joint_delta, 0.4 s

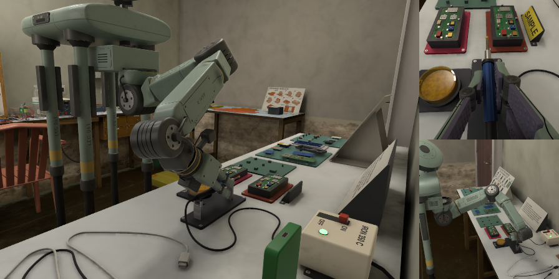R joints -2 113 119 92 79 115 -165, 675 -131 48, 4 81 -59, 100 -5 0, 13. Torso joints 609. Base. Camera 999 -647 289, -57 80 -21, 81 58 3

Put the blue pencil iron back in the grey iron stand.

R519511539498482469499487 B500500500
